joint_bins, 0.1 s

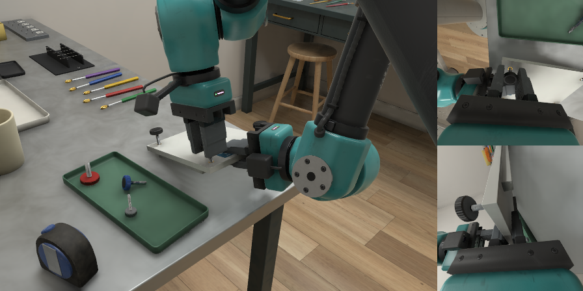R joints -20 52 131 9 -73 74, 601 -52 54, 92 27 -26, -27 -1 -96, 10. L joints -25 51 90 -11 62 -53, 599 2 89, -27 -1 -96, 96 2 -27, 23. Camera 195 315 405, 65 -54 -53, -62 -78 3

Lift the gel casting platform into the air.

128 128 128 128 128 128 0 128 128 128 128 129 129 110
